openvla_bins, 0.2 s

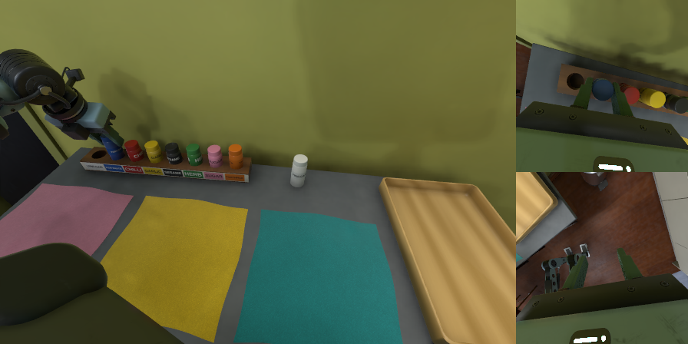R 489 257 111, 0 73 68, 88 33 -35, 54. L -370 -80 584, 5 38 92, 99 7 -8, 33. Base. Head 29 43. Camera 423, 0 -73 -68

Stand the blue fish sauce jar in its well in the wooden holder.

128 128 128 128 128 128 125 129 131 131 128 128 128 64 128 128 128 128 128
